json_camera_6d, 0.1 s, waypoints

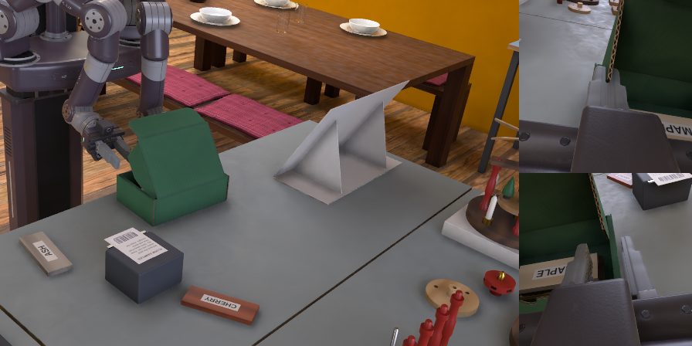R -335 -32 1594, 64 58 -49, -72 24 -65, 34. L -155 -66 1712, 70 45 -56, -70 24 -68, 2. Base. Camera 845, 12 -88 -45
{"right": {"position": [-0.335, -0.032, 1.594], "rotation": [0.263, -0.775, -0.575, -0.719, 0.240, -0.653], "gripper": 0.034}, "left": {"position": [-0.155, -0.066, 1.712], "rotation": [0.166, -0.863, -0.478, -0.696, 0.240, -0.677], "gripper": 0.002}, "base": [0.000, 0.000, 0.000]}

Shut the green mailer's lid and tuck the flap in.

{"right": {"position": [-0.351, -0.038, 1.599], "rotation": [0.301, -0.737, -0.605, -0.720, 0.241, -0.651], "gripper": 0.037}, "left": {"position": [-0.155, -0.065, 1.713], "rotation": [0.169, -0.860, -0.481, -0.693, 0.244, -0.679], "gripper": 0.000}, "base": [-0.001, 0.000, 0.000]}
